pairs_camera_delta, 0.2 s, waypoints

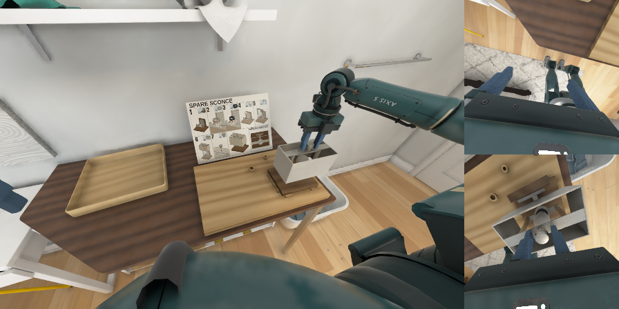R 269 -32 539, -1 73 68, 99 -7 8, 36. L -365 80 204, 0 73 68, 95 -21 23, 110. Base. Camera 576, 0 -73 -68

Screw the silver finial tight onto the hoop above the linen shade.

R: position x=+0 y=+0 z=+0 rotation rx=+0.0 ry=-0.1 rz=+0.0 grip=-22 | L: position x=+0 y=+0 z=+0 | base forward=+0 left=+0 turn_left=+0.0
